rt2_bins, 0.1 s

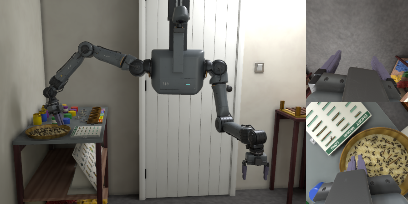R 69 -742 906, 13 32 -94, 92 -39 0, 9. L 502 383 762, 0 0 -100, 0 -100 0, 94. Base. Camera 2040 -65 1439, -98 -4 -19, -4 100 1

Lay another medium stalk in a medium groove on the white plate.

0 120 117 126 128 128 149 229 128 128 128 128 128 128 0 128 128 128
